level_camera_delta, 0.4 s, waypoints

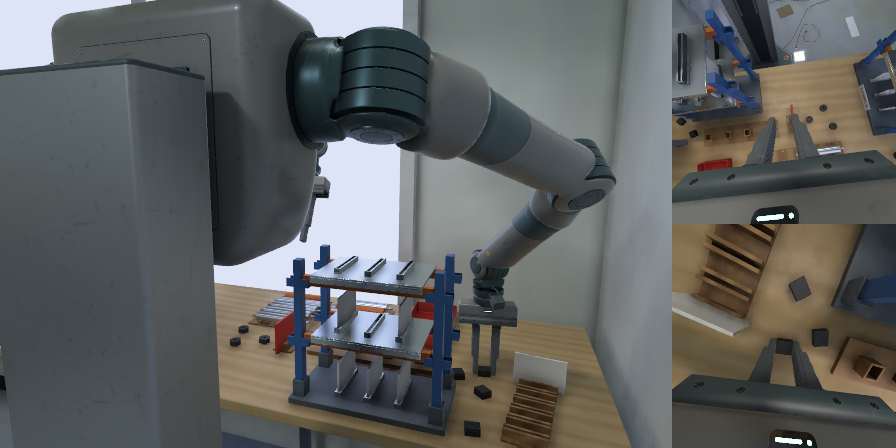R 354 525 1019, 0 100 0, -97 0 22, 28. L -106 233 1183, -16 90 -40, -94 -1 35, 30. Base. Camera 1342, 0 17 99, 100 0 0

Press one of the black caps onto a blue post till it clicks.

R498473501500498500472 L500500500 B500500500
